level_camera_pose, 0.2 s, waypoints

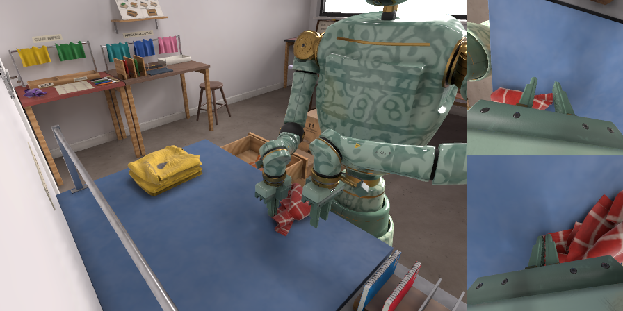R 99 603 681, -1 100 0, 79 0 62, 4. L 205 521 556, 0 100 0, -78 -1 -63, 31. Base. Camera 1376, -2 50 87, 100 4 0
R525651420499600500579500562004 L551630389500600500422499437031 B500500500

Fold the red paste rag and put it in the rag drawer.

R525651420499600500579500562000
